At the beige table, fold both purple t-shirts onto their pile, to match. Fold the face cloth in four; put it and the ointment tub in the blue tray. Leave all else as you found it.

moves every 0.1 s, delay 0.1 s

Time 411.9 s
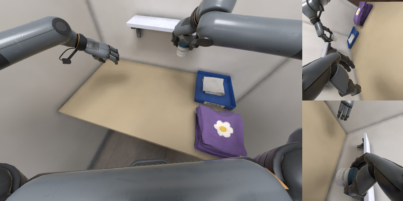C554 R543563376537584540426500567049t517510624i526576625m506576624r487542557e617528287 L445584378505585553400503505052t517488624i527419624m506419624r484419621e384539276 E496555

R527524493500504500500
R526524493500504500500
R526524493499504500500
R526523493499504500500
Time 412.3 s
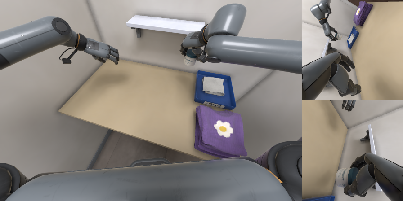C554 R553573373538584539429500571049t517510624i526576625m506576624r487542557e621529280 L445584378505585553400503505052t517488624i527419624m506419624r484419621e384539276 E496555

R526523492500504500500
R526523491500504500500
R525522490500503500500
R525522489
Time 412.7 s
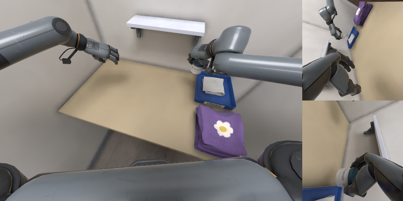C555 R564583370541584536434500575049t517510624i526576625m506576624r487542557e624530272 L445584378505585553400503505052t517488624i527419624m506419624r484419621e384539276 E496555

R525522487500501500500
R524521486500502500500
R524521485
R524521484500502500500
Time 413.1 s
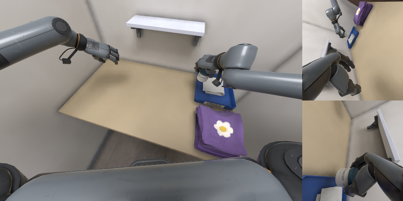C554 R576594364542584535436500577049t517510624i526576625m506576624r487542557e626527260 L445584378505585553400503505052t517488624i527419624m506419624r484419621e384539276 E496555

R523521483
R521519484
R518516486499501500500
R513512490
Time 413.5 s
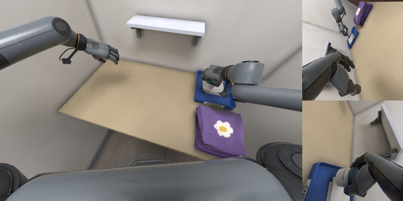C554 R586602357542584534437500578049t517510624i526576625m506576624r487542557e626525253 L445584378505585553400503505052t517488624i527419624m506419624r484419621e384539276 E496555

R509509493500501500500
R505505496
hold
hold
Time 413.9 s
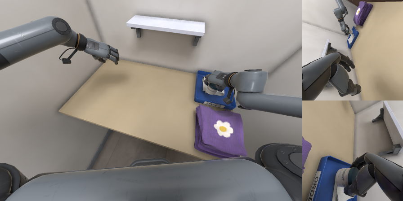C554 R589606355542584534438500578049t517510624i526576625m506576624r487542557e625524252 L445584378505585553400503505052t517488624i527419624m506419624r484419621e384539276 E496555

R500502500
R500506500
R500510500
R500513500
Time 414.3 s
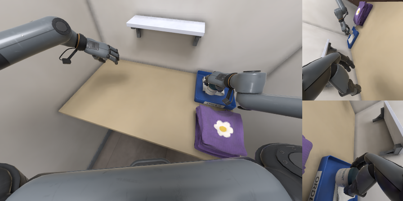C554 R590608355543584534438500578049t517510624i526576625m506576624r487542557e626525253 L445584378505585553400503505052t517488624i527419624m506419624r484419621e384539276 E496555

R500516499
R500518499
R500517499
R500515499501500500500
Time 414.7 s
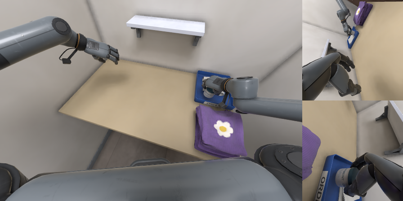C554 R590616354543584533438500578049t517510624i526576625m506576624r487542557e627528256 L445584378505585553400503505052t517488624i527419624m506419624r484419621e384539276 E496555

R500511500
R500507499
R500504499
hold
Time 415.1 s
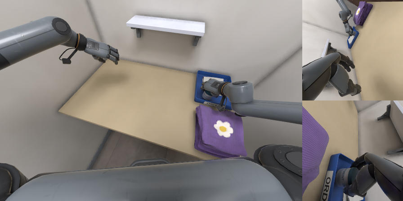C554 R590619354543584534438500578049t517510624i526576625m506576624r487542557e627529258 L445584378505585553400503505052t517488624i527419624m506419624r484419621e384539276 E496555

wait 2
R500500500
R500501500
R500502500
R500503500
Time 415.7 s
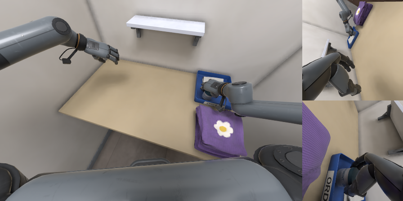C554 R590620354543584534438500578049t517510624i526576625m506576624r487542557e627530258 L445584378505585553400503505052t517488624i527419624m506419624r484419621e384539276 E496555

R500503499
R500503499
R500503500500501500500
R500503500
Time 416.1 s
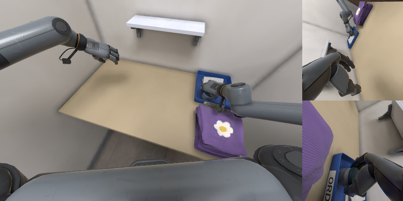C554 R590622354543584534438500579049t517510624i526576625m506576624r487542557e627531259 L445584378505585553400503505052t517488624i527419624m506419624r484419621e384539276 E496555

R500503500
R500503500
R499503499
R499503499
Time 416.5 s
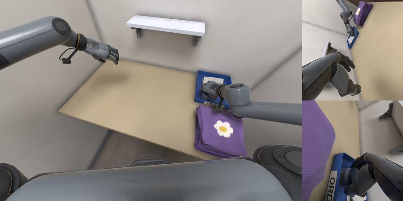C554 R590623354543584534439500579049t516510624i526576625m506576624r487542557e627531260 L445584378505585553400503505052t517488624i527419624m506419624r484419621e384539276 E496555

R500499500
hold
hold
R500500500
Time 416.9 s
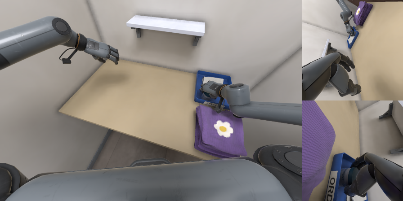C555 R590623354543584534438500579049t516510624i526576625m506576624r487542557e627531260 L445584378505585553400503505052t517488624i527419624m506419624r484419621e384539276 E496555

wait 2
Rt502520497m500491498r500501499
Rt501509499i500495499m500496499
Rt500499500i500501500m500501500r500499500
R500500499r500499501
